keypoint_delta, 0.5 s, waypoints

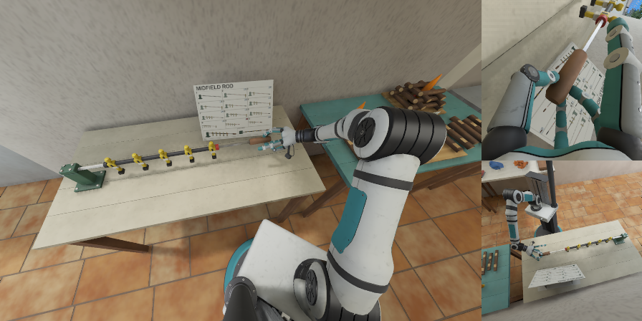R 129 625 536, -87 42 25, -14 -70 70, 26, tips 0 -20 145, 94 -31 144, 9 18 144, -15 18 146, -89 -29 145. Base. Camera 1563, 0 84 55, 100 0 0

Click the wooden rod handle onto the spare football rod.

R504502502498490510502510490t500524484i500500500m489480486r514480486l500500500 B500500500
